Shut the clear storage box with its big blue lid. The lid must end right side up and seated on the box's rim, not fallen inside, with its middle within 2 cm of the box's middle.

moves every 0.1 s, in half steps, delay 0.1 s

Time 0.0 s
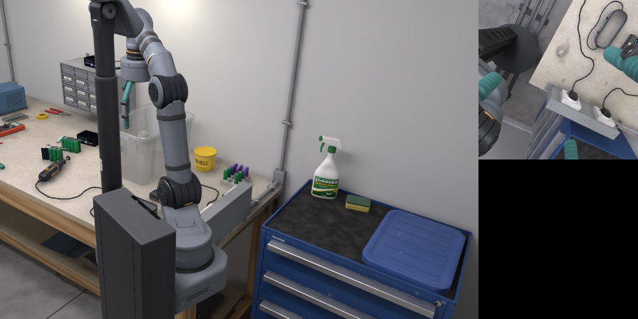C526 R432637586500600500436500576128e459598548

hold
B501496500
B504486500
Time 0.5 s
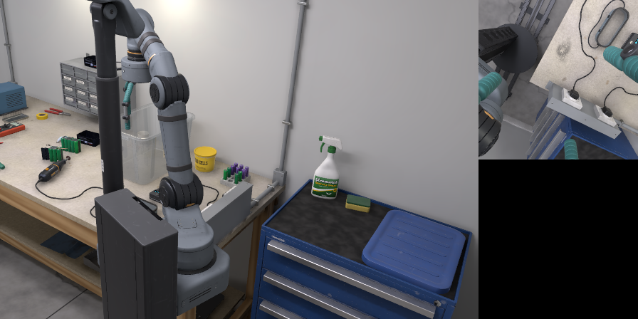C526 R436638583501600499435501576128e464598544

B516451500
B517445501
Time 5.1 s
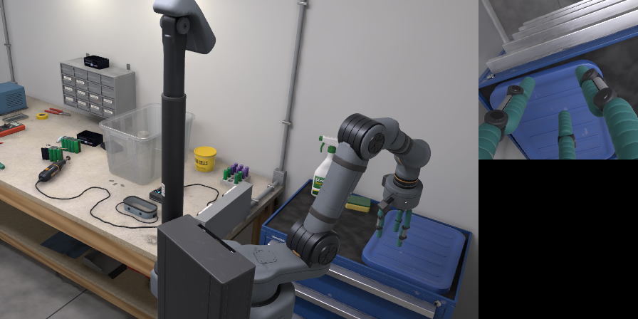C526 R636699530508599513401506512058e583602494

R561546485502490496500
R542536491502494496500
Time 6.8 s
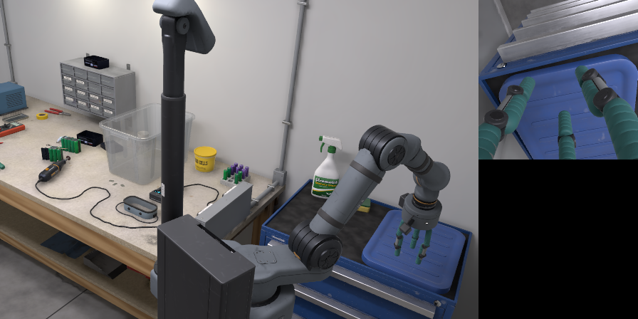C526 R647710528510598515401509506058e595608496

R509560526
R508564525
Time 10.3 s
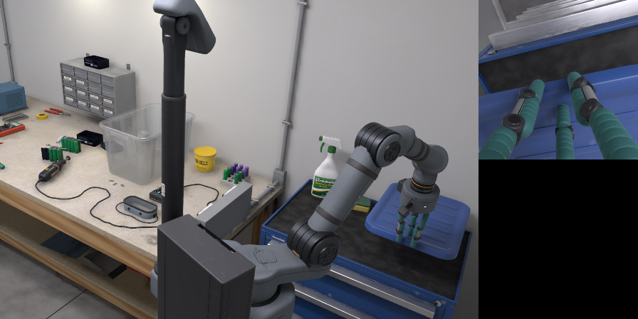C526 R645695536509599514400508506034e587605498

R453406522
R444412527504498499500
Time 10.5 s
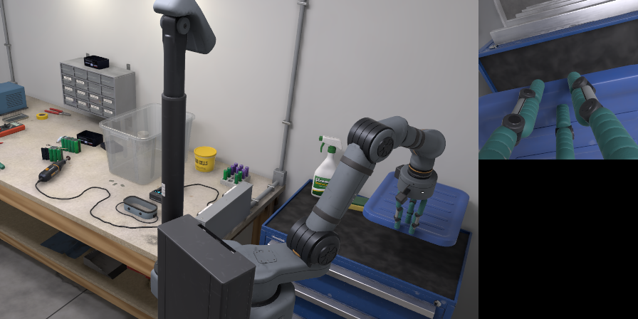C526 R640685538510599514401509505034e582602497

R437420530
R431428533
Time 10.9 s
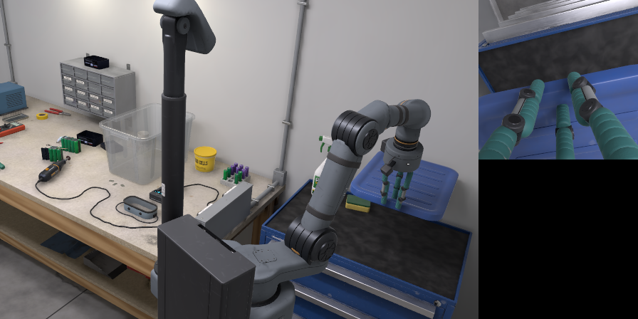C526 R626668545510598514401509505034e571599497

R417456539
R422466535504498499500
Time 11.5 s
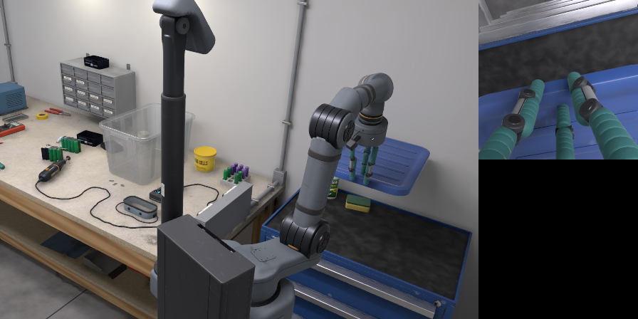C526 R604658555510598515401510504034e560597499

R498498501
R502498499504498499500
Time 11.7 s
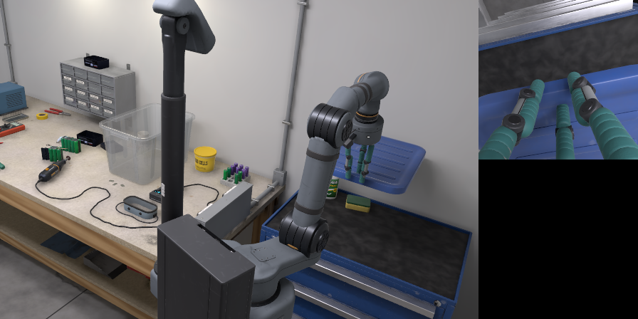C526 R603658556510598515401509504034e560597499

hold
R500496500505500496500
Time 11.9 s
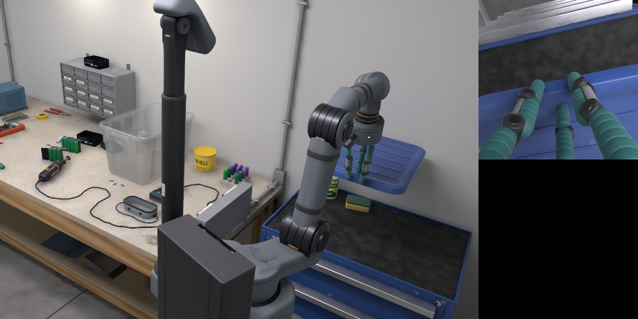C526 R603658555509598516400509503034e560597498

hold
hold
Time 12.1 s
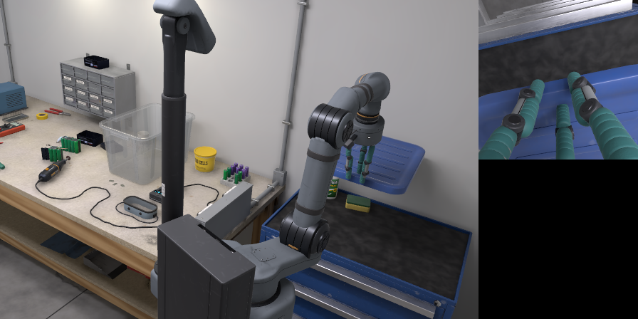C526 R603658555510598516401510504034e560597498

B499501500
B498504500
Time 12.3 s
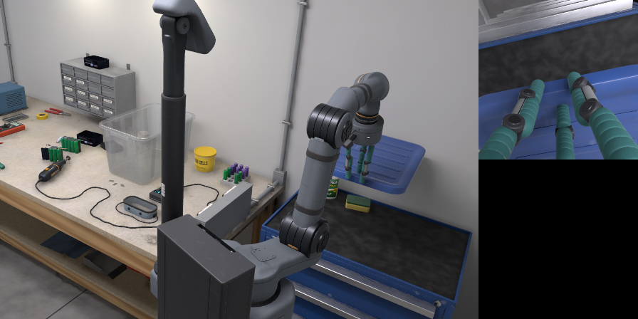C526 R603658555510598516401510504034e560597498

B498509500
B496513500
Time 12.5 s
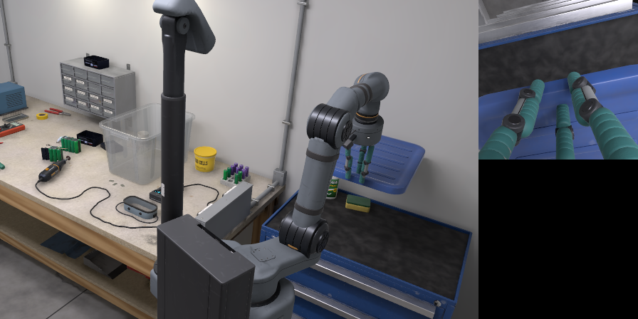C526 R602658556510598516401509504034e558597499

R498498504503500497500 B494517500
B493522500
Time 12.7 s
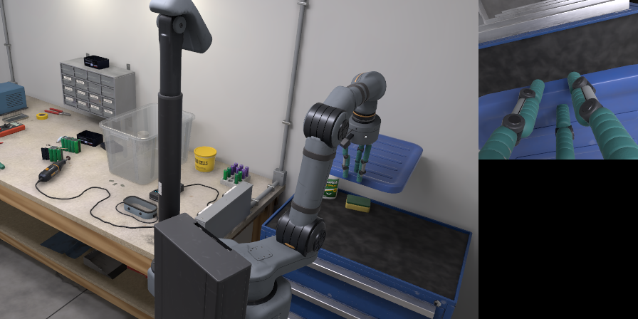C526 R599658558510598516401509504034e555597501

B492527500
B491531501
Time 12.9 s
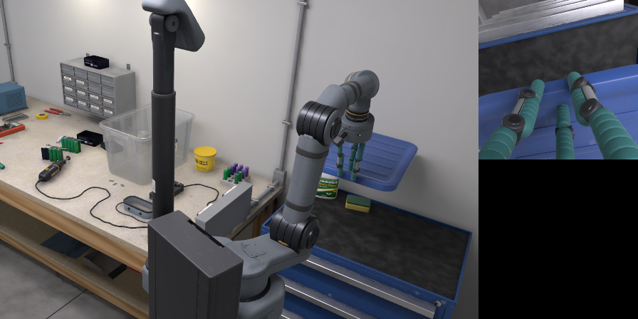C526 R595658560510598517401510504034e550597504

B489534501
B488538500
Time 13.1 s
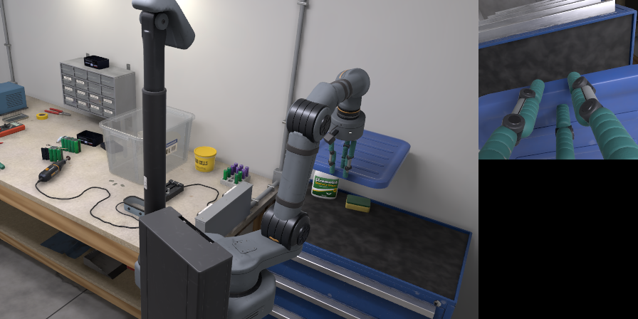C526 R588658565510598517401510504034e543597508

B487542500
B486545501
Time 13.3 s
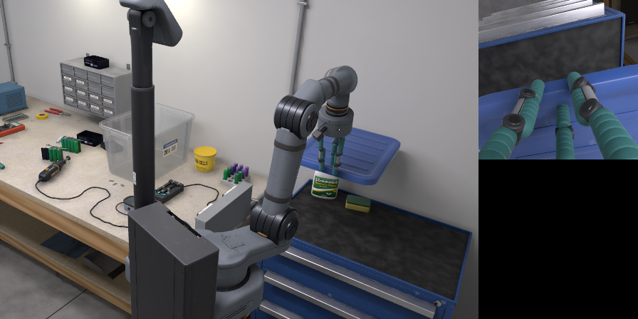C526 R581658569510598517401510504034e535597513

B485549501
B484552500
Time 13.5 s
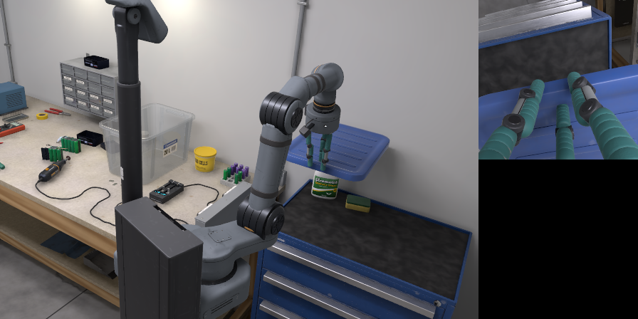C526 R571658575510598517401510503034e525597519

B483555500
B482557501
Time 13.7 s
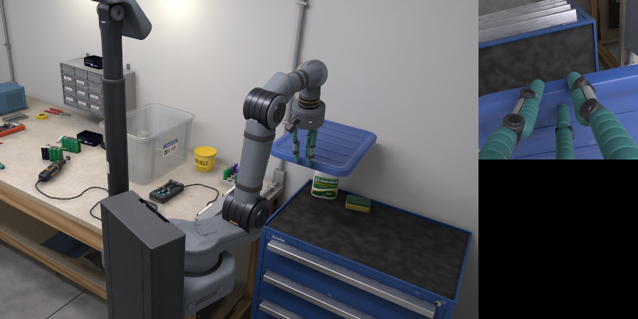C526 R561658582510598517401510503034e514597526

B481560501
B481563500
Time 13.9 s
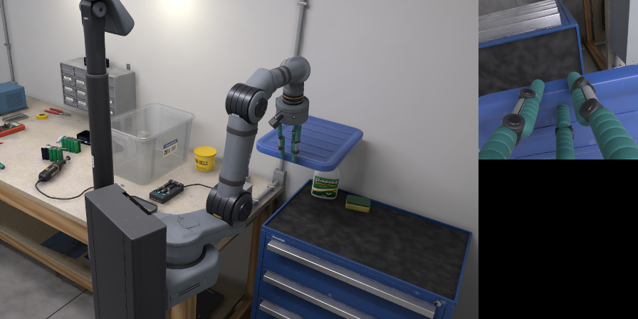C526 R549658589510598517401510503034e502597533

B480564500
B479565501
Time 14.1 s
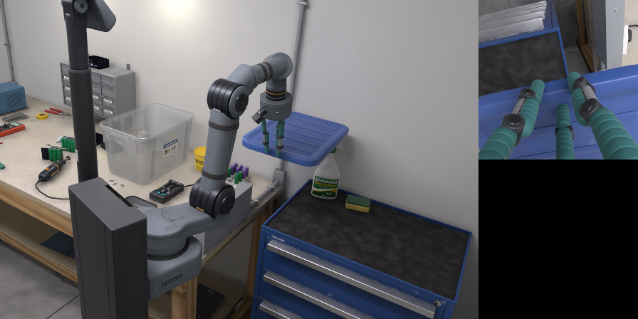C526 R536658597510598517401510503034e490597541

B480568501
B479569501
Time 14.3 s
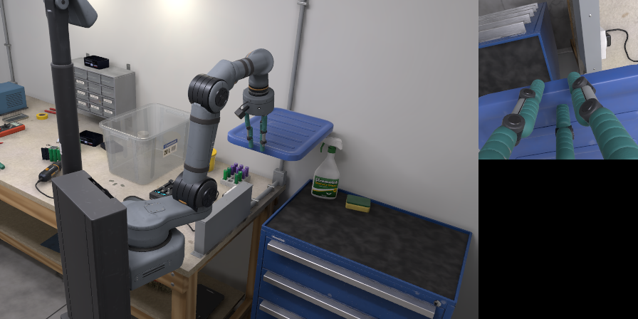C526 R523658605510598517401510503034e476597550

B478569501
B479570501
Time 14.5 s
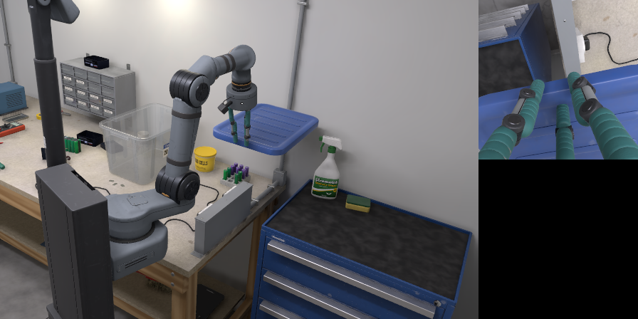C526 R509658614510598517401510503034e463597558

B479571500
B479570500
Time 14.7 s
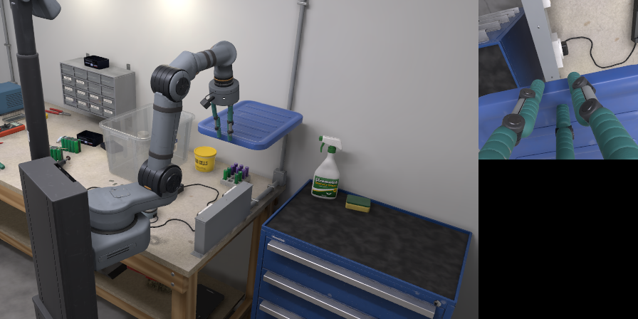C526 R495658623510598517401510503034e448597567

B478569501
B478569501
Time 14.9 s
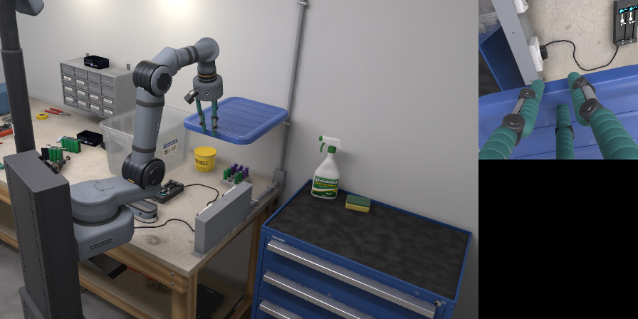C526 R481658632510598517401510503034e435597575

B480569501
B480568501
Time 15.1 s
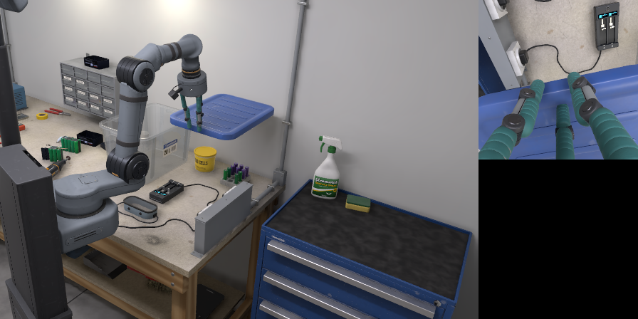C526 R467658640510598517401510503034e421597584

B480566501
B481564500
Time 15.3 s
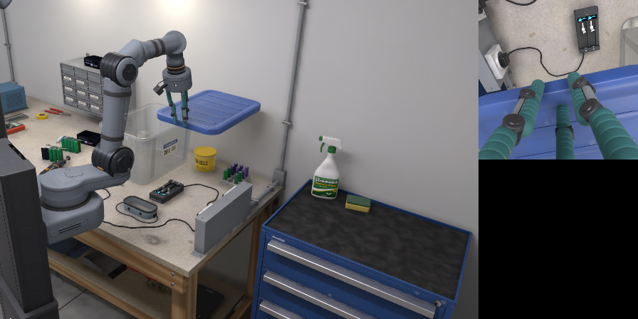C526 R454658649510598517401510502034e408597592

B481563500
B482560500
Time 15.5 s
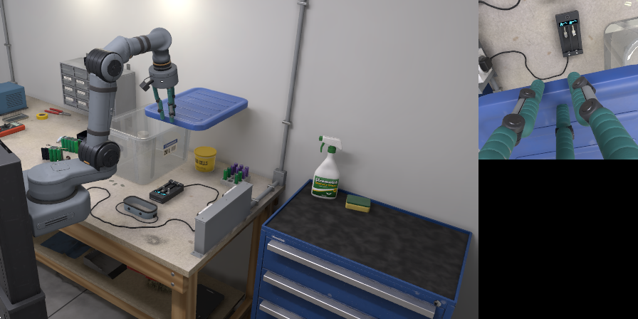C526 R441658656510598517401510502034e395597600

B483558501
B483555501
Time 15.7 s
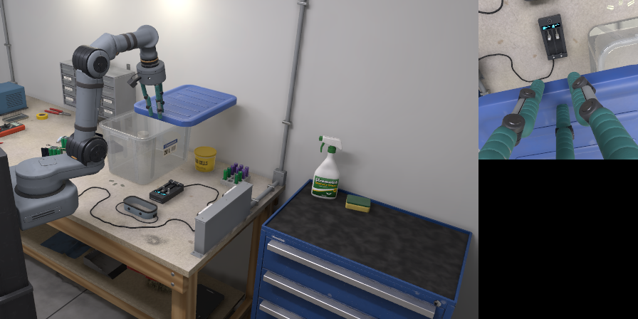C526 R429658664510598517401510502034e384597607

B484552501
B486549500
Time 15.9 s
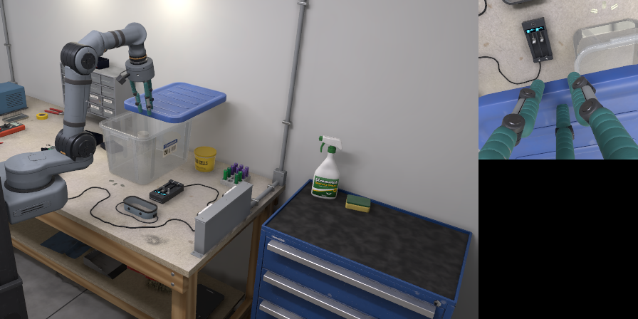C526 R418658671510598516401510502034e373597614

B487545500
B487542500
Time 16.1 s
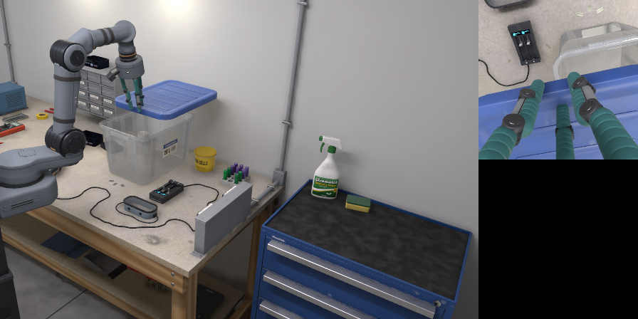C526 R409658676510598517401510502034e364597619

B488538501
B490534501
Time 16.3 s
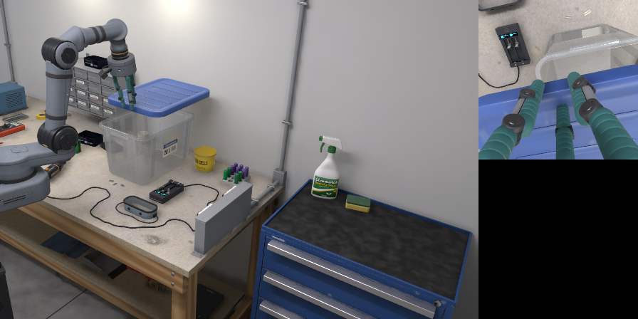C526 R401658681510598516400510502034e356597624

B492530500
R503498500 B492526500
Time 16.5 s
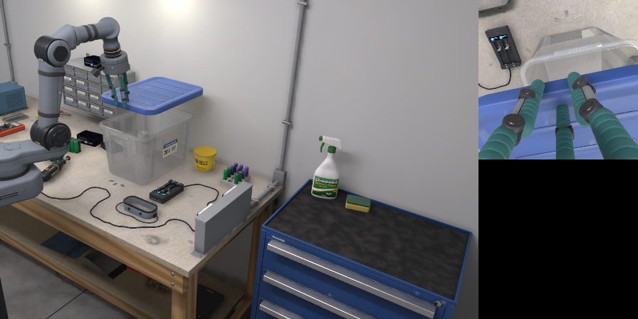C526 R394658686510598517401510502034e350597628

B493522500
B495518500
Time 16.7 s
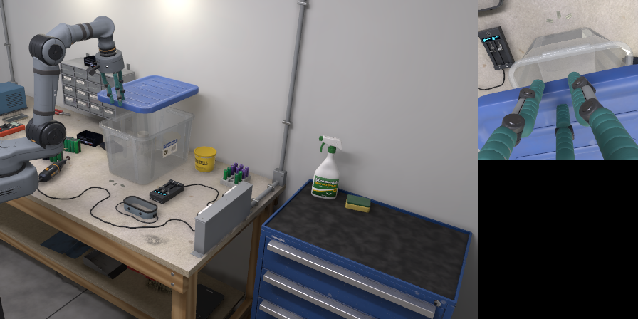C526 R389658689510598516400510502034e346597631

B496513500
B498508500
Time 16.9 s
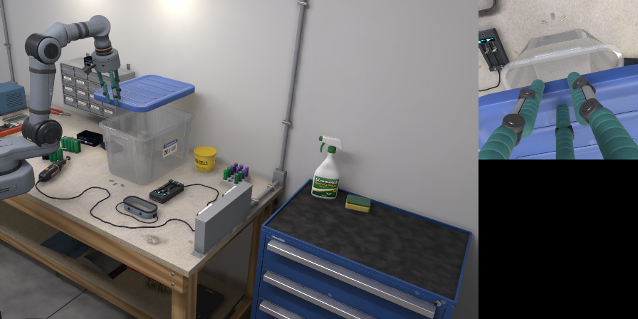C526 R386658691510598517401510502034e343597632

B499504500
hold
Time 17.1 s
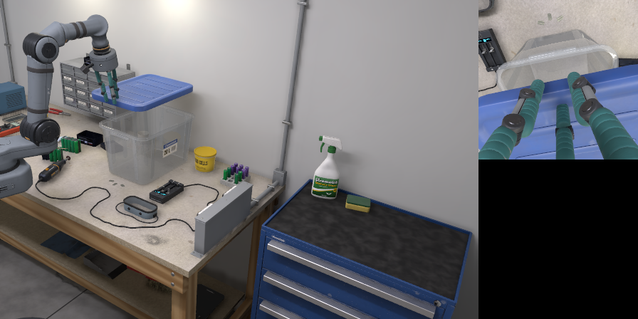C526 R385658692510598517401510502034e342597633

hold
hold
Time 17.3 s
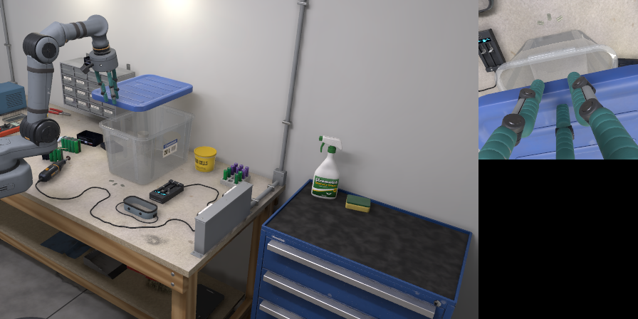C526 R385658691510598517400510502034e342597633

hold
R501516502503500497500
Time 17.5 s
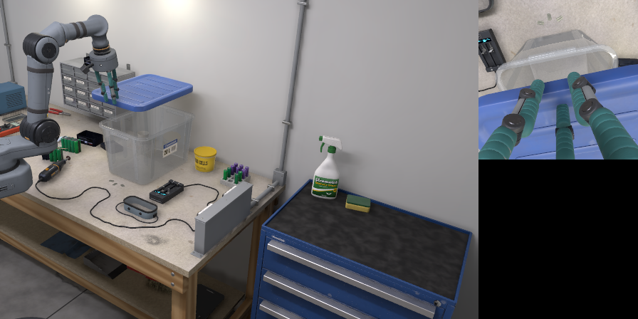C526 R385658691510598517400510502034e342597633

R501536502503502495500
R503552503503502495500
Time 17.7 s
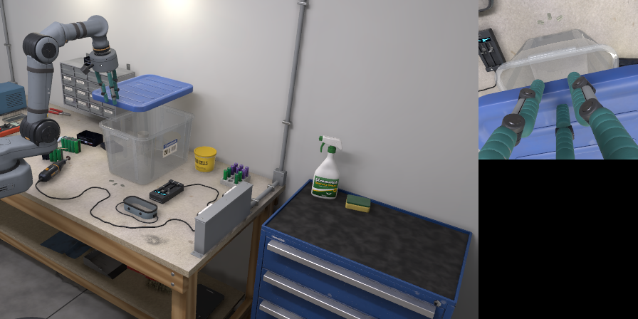C526 R385661692511598517401511502034e341596632

R504562505503502495500
R505568503502502493500
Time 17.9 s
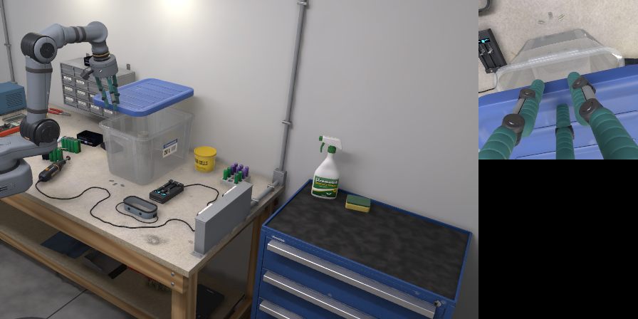C526 R385667692513598517401512503034e341596632

R504566502502502493500
R501552502
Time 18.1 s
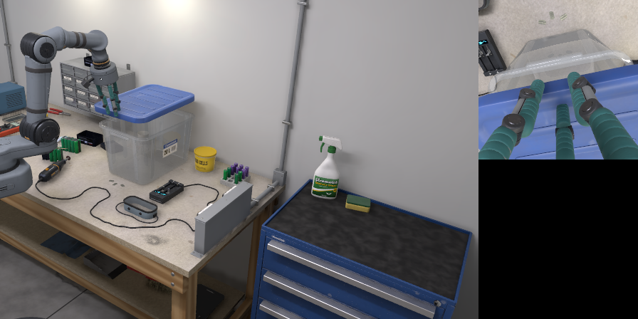C526 R386676692515597516401515504034e340596633

R501538502503500497500
R502530499
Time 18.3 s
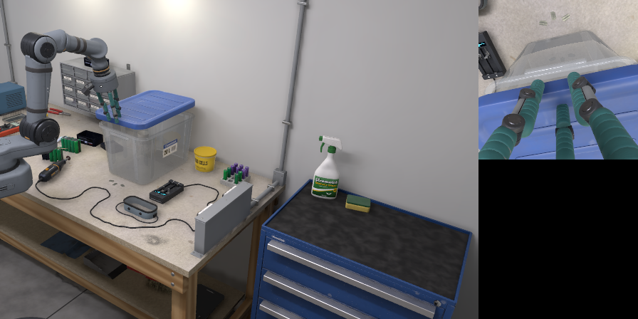C526 R386681693516597516401515504034e341596634

R500526500503500497500
R500522500
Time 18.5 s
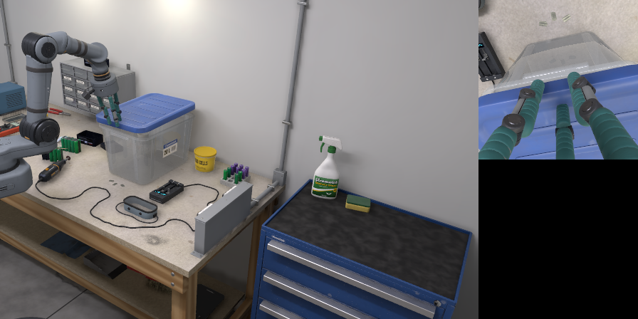C526 R386685692516597516401516505034e341597634

R503518500
R506510500
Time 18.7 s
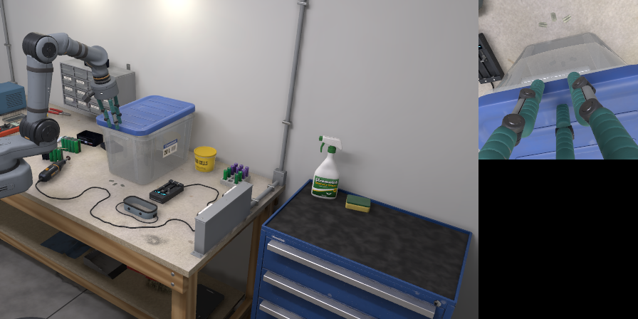C526 R386687693516597516401516504034e342597635

R510504502
R510502502
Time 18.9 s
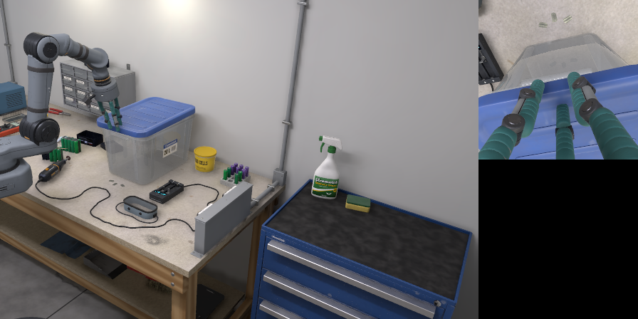C526 R387688693516597516401516504034e343597636

R510500502
R507502502503500500500
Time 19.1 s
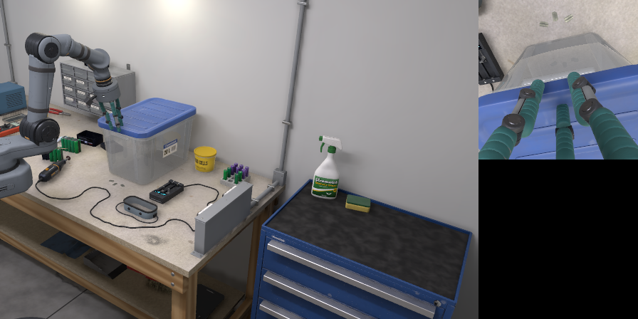C526 R388689693516597516401515504034e344597636

R507508502503502503500
R505512503502502506500
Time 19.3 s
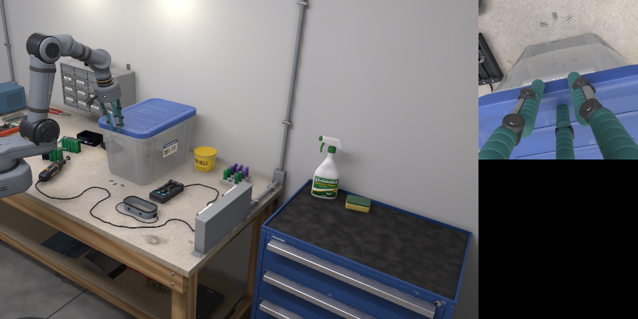C526 R388690693514598516401514504034e345597637

R505510503502502506500
R504508502501500502500
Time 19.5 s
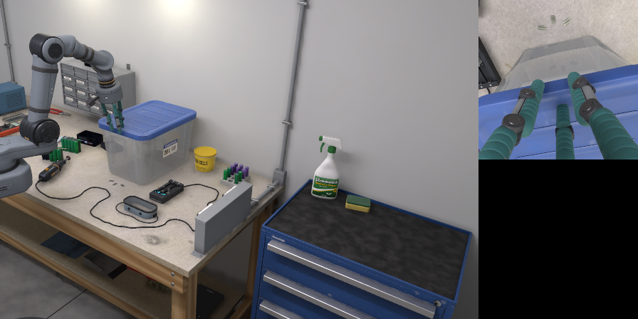C526 R389691693510598515401510504034e347598638

R500504500500500500500
R500502500
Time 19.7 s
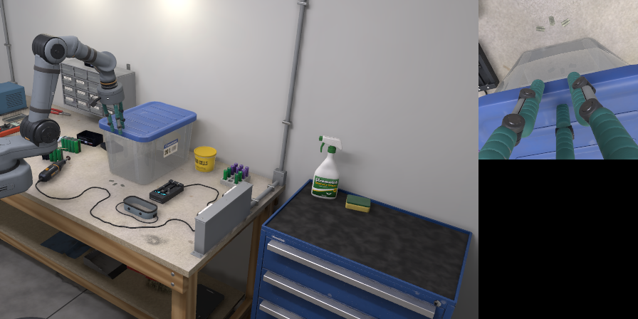C526 R389692693510598516401510504034e347598639

R500502500
hold
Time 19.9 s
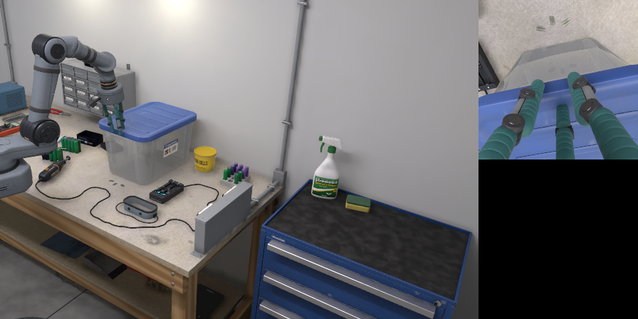C526 R389692693510598516401510504034e347598638

hold
R500502500495502504523
hold
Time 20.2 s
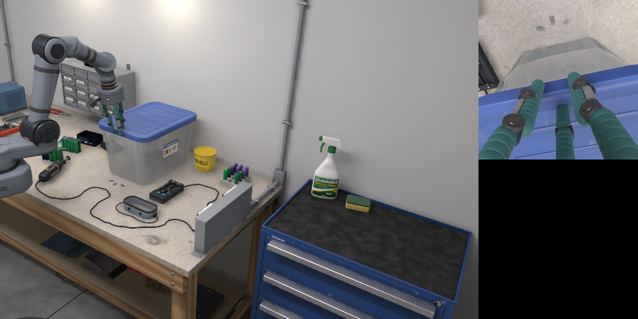C526 R389692693510598515401509504035e348598639

R500502500498500501500
hold
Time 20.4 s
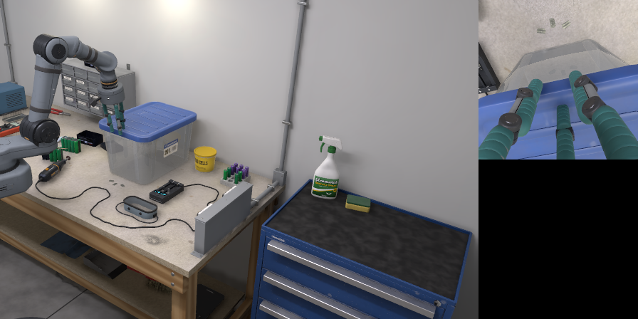C526 R389692693509599514400508504047e348598640

hold
hold
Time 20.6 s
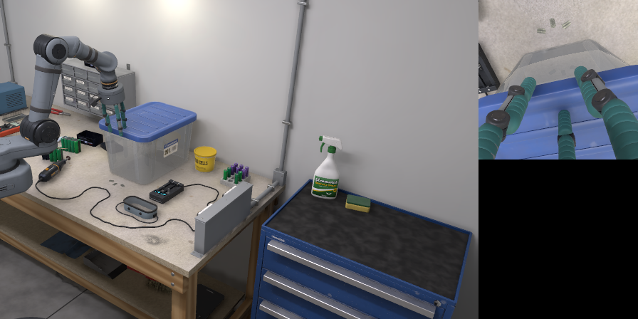C526 R389692693509599514400508504058e348598640

R500496503
R498478501
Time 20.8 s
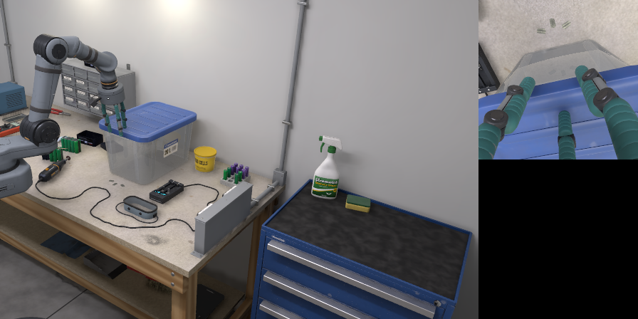C526 R389692693509599514400508504058e348598640

R497460497
R493450485
